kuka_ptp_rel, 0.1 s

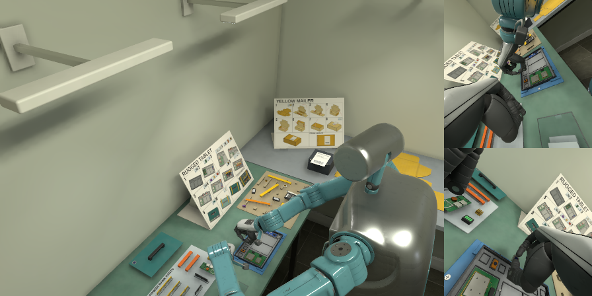R joints 55 -1 -73 92 3 -101 80, 486 52 37, 9 -2 -100, 98 -16 9, 3, tips 18 33 106, 18 58 108, 6 45 63. L joints 73 64 -80 110 91 -48 -25, 457 220 71, 0 0 -100, -42 91 1, 0, tips 21 -44 80, 18 -48 125, 6 -43 74. Torso joints 292. Base. Camera 14 922 1145, 46 -70 -55, -84 -54 -2

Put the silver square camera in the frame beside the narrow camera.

R: PTP_REL {A1 1.69, A2 -0.78, A3 -3.35, A4 -1.60, A5 1.95, A6 3.10, A7 1.26}
R: GRIP(0.0)
L: PTP_REL {A1 -0.16, A2 -0.09, A3 -0.08, A4 -0.18, A5 -0.03, A6 0.14, A7 -0.13}
SET_torso({t1 1.3})
